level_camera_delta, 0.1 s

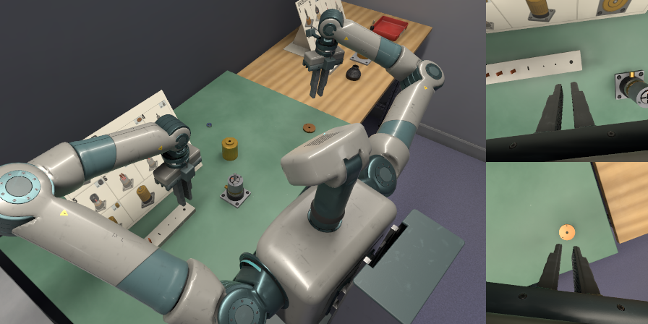R 271 766 1026, 0 100 0, 92 1 38, 19. L -162 818 593, 0 100 0, 59 0 80, 15. Camera 1802, 1 74 67, 100 -1 0

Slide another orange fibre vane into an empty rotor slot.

R500500500500500500500 L437524444500499501500
